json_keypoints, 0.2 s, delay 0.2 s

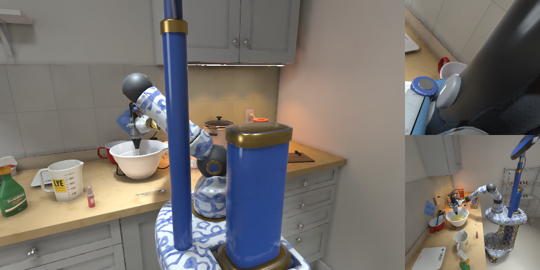R 647 203 262, 82 55 -13, 56 -83 0, 4, tips 0 -4 142, 12 12 142, -6 7 137. Base. Camera -542 294 497, 89 -38 -25, -39 -92 -1
{"arm": {"points": [548.3, 136.8, 277.3, 640.6, 212.7, 261.7, 653.9, 192.9, 261.8], "thumb": [0.0, -3.6, 142.2], "index": [12.3, 12.3, 141.7], "middle": [-5.7, 6.6, 137.1]}, "base": [0.0, 0.0, 0.000]}

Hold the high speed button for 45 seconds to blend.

{"arm": {"points": [547.2, 135.8, 283.4, 640.5, 210.1, 266.7, 651.6, 193.5, 266.8], "thumb": [0.0, 9.3, 136.2], "index": [7.6, 4.2, 139.5], "middle": [1.9, -2.8, 129.8]}, "base": [0.0, 0.1, 0.000]}
